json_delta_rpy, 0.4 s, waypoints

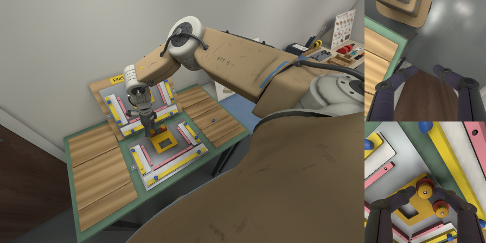R 459 -208 57, 0 0 -100, 67 -74 0, 30, tips 0 -24 146, 0 23 146. L 297 298 150, 0 0 -100, -37 93 0, 26, tips 0 21 146, 0 -21 147. Base. Head -43 52. Camera 73 -50 633, 45 -42 -79, -68 -73 0

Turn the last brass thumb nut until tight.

{"right": {"position": {"x": -1.4, "y": -1.8, "z": -1.1}, "rotation": {"roll": 0.0, "pitch": 0.0, "yaw": -0.1}, "grip": 0.23, "thumb": {"thumb_x": 0.0, "thumb_y": 1.5, "thumb_z": 0.0}, "index": {"index_x": 0.0, "index_y": -0.7, "index_z": -0.1}}, "left": {"position": {"x": -0.1, "y": 0.1, "z": 0.0}, "rotation": {"roll": 0.1, "pitch": 0.0, "yaw": 0.0}, "grip": 0.20, "thumb": {"thumb_x": 0.0, "thumb_y": 0.4, "thumb_z": 0.1}, "index": {"index_x": 0.0, "index_y": 0.1, "index_z": 0.1}}, "head": {"pan": 0.2, "tilt": 0.0}}
